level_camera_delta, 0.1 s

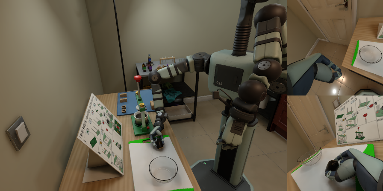R 38 653 692, 34 29 -89, -94 1 -35, 16, tips 13 19 105, 13 59 105, 5 37 56, -8 35 50. L 229 419 435, -12 89 45, 37 -38 85, 0, tips 12 -31 104, 16 -40 105, 6 -37 58, -8 -35 51. Base. Camera 1529, -3 45 89, 100 7 0

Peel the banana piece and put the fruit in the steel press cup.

R500500500500500500485t500504499i500496499m500500500r500499501 Lt501496499i500499500m500500500r500500500 B500500500
